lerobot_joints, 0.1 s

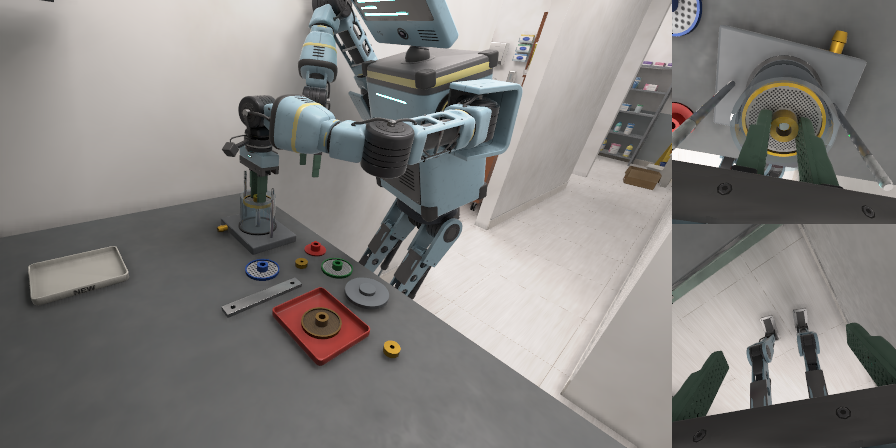R joints 159 -4 -147 122 -40 28 -115, 358 -71 118, 0 0 -100, 0 -100 0, 110. L joints 100 22 -80 77 80 -94 71, 563 117 111, 1 0 -100, 29 -96 0, 24. Torso joints 466. Base. Camera 737 904 461, -41 -79 -46, -91 40 12
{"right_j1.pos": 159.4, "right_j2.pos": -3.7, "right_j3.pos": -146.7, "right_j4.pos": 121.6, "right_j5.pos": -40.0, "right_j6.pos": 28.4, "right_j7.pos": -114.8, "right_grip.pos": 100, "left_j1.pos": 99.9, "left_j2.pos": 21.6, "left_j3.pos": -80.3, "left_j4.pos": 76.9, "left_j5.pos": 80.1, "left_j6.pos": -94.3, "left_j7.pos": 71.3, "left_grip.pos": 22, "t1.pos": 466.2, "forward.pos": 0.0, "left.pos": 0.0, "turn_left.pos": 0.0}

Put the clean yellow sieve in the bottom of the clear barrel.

{"right_j1.pos": 159.3, "right_j2.pos": -3.7, "right_j3.pos": -146.8, "right_j4.pos": 121.6, "right_j5.pos": -40.1, "right_j6.pos": 28.4, "right_j7.pos": -114.8, "right_grip.pos": 100, "left_j1.pos": 98.3, "left_j2.pos": 21.6, "left_j3.pos": -82.4, "left_j4.pos": 76.3, "left_j5.pos": 79.3, "left_j6.pos": -91.3, "left_j7.pos": 71.0, "left_grip.pos": 0, "t1.pos": 466.6, "forward.pos": 0.1, "left.pos": 0.2, "turn_left.pos": 0.0}
